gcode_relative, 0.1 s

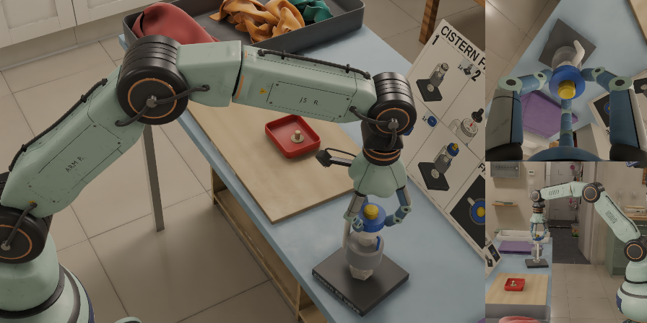R 524 -222 178, 0 0 -100, 94 33 1, 46, tips 0 -30 146, 28 16 146, -26 16 146. Base. Camera -9 -906 1131, 28 66 -70, 92 -40 -1

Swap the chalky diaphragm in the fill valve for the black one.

G91 G1 X0.0 Y0.0 Z0.0 A0.0 B0.0 C-12.0 S31.7
